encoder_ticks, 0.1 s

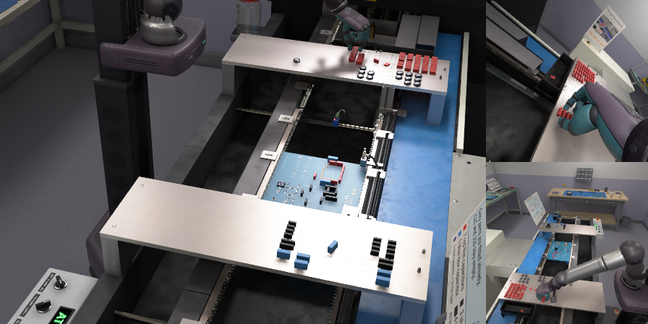R joints -45 40 -33 94 20 15 8, 625 186 262, 3 0 -100, 100 -1 3, 7, tips 15 31 124, 15 62 126, 7 43 74, -10 40 66, -21 39 60. Torso joints 744. Base. Camera 823 -1840 1196, -22 79 -57, 96 27 1
1537,2503,1668,3115,2279,2222,2134,7,15,31,124,15,62,126,7,43,74,-10,40,66,-21,39,60,744,0,0,2048

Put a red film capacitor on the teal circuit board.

1537,2503,1667,3116,2279,2221,2134,4,16,31,124,16,59,126,6,43,75,-10,40,66,-21,39,60,744,0,0,2048
